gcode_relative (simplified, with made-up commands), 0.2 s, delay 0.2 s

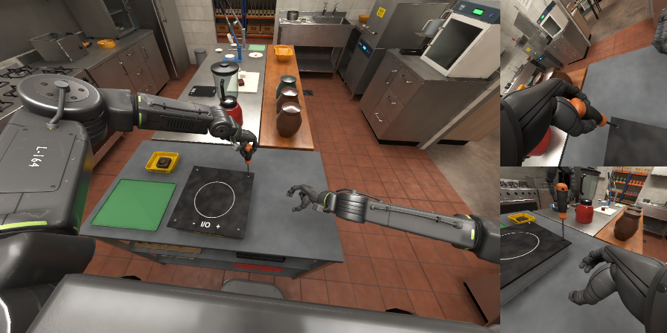R 417 -118 173, -10 51 -85, 98 21 1, 44, tips 13 11 105, 20 68 105, 6 68 105, -8 34 55, -18 33 50. L 571 59 251, -1 0 -100, -68 73 1, 25, tips 13 -19 104, 20 -57 105, 5 -58 105, -9 -36 47, -18 -35 43. Base. Head 6 51. Camera 129 7 723, 62 6 -78, 10 -99 0

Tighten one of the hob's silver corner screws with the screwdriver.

T1 G91 G1 X0.0 Y0.4 Z0.0
T2 G91 G1 X0.4 Y0.3 Z0.0 A0.1 B0.1 C-11.3 S10.9
